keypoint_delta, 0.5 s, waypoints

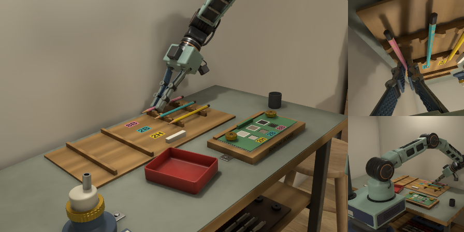R -64 362 958, -50 71 -50, 70 -1 -72, 7. Base. Camera 396, -2 39 92, 100 6 0

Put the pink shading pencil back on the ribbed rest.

R500504499505501495496501505 B500500500
